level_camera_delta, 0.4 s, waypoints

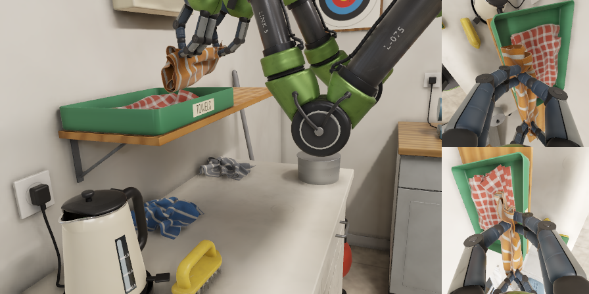R 4 1 932, -36 91 19, 84 41 -35, 0, tips 0 -14 145, 12 2 146, -12 3 146. L -72 0 783, -37 91 19, -64 -40 65, 0, tips 0 13 143, 12 1 145, -12 1 145. Base. Camera 482, -1 26 96, 100 5 0

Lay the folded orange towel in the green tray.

R344523583502500503500t500528484i500477487m500479488 L344523583502499504500t500476487i500519488m500517490 B500500500
